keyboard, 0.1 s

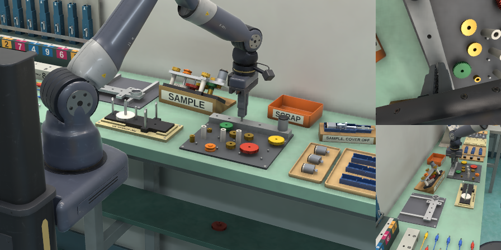R 169 734 1668, 0 100 0, -44 0 -90, 4. Base. Camera 782, 1 42 91, 100 -1 0

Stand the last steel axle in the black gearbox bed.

> r10 x4
